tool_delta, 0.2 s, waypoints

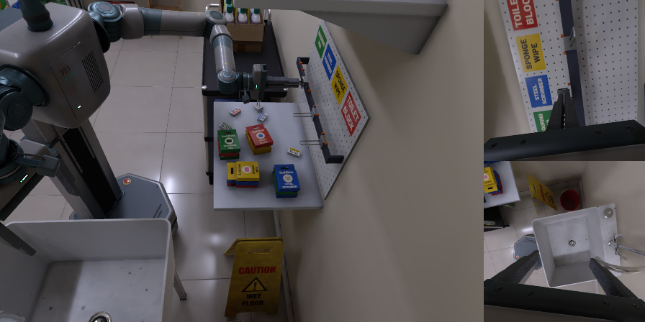R -349 568 286, 0 100 0, -29 0 -96, 128. L 249 683 935, 100 0 6, 0 100 0, 3. Base. Camera 974, 5 78 62, 100 -7 0

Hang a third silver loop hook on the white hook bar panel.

R500500500500500500500 L501499507500500500497 B500500500
